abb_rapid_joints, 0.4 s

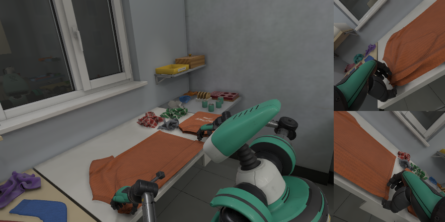R joints 111 97 -64 135 72 -65 44, 542 -318 812, 20 0 -98, 98 0 20, 41, tips 15 19 124, 21 75 125, 4 75 125, -13 75 121, -27 77 109. L joints 125 94 -77 135 69 -68 45, 547 306 813, 21 1 -98, -98 0 -21, 41, tips 15 -19 124, 21 -75 125, 4 -75 125, -13 -75 122, -27 -77 109. Torso joints 21. Base. Camera -11 671 1442, 60 -72 -35, -79 -61 -9
T_ROB_R: MoveAbsJ [111.3,96.9,-64.0,135.1,71.9,-65.4,43.8], vmax, fine, tool0;
T_ROB_R: g_MoveTo 40.7;
T_ROB_R: Set_thumb [15.3,19.0,124.3];
T_ROB_R: Set_index [20.9,74.8,125.3];
T_ROB_R: Set_middle [3.9,74.7,124.9];
T_ROB_R: Set_ring [-12.6,75.1,121.4];
T_ROB_R: Set_little [-27.5,76.8,109.1];
T_ROB_L: MoveAbsJ [124.9,94.0,-77.0,135.4,69.5,-67.8,45.5], vmax, fine, tool0;
T_ROB_L: g_MoveTo 40.9;
T_ROB_L: Set_thumb [14.9,-18.8,124.4];
T_ROB_L: Set_index [21.2,-74.6,125.2];
T_ROB_L: Set_middle [3.8,-74.9,125.1];
T_ROB_L: Set_ring [-12.6,-75.0,122.0];
T_ROB_L: Set_little [-27.4,-77.3,109.1];
Set_torso [20.7];
Set_base [0.0,0.0,0.0];

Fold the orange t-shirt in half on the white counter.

T_ROB_R: MoveAbsJ [113.2,94.6,-60.3,132.9,75.5,-70.0,42.1], vmax, fine, tool0;
T_ROB_R: g_MoveTo 46.9;
T_ROB_R: Set_thumb [15.3,16.0,124.3];
T_ROB_R: Set_index [20.9,78.2,125.3];
T_ROB_R: Set_middle [3.9,77.7,124.9];
T_ROB_R: Set_ring [-12.6,78.1,121.4];
T_ROB_R: Set_little [-27.5,80.8,109.1];
T_ROB_L: MoveAbsJ [126.8,92.0,-73.6,133.3,73.3,-71.7,43.8], vmax, fine, tool0;
T_ROB_L: g_MoveTo 46.9;
T_ROB_L: Set_thumb [14.9,-15.8,124.4];
T_ROB_L: Set_index [21.2,-77.6,125.2];
T_ROB_L: Set_middle [3.8,-78.4,125.1];
T_ROB_L: Set_ring [-12.6,-78.0,122.0];
T_ROB_L: Set_little [-27.4,-80.3,109.1];
Set_base [-0.1,0.1,0.0];
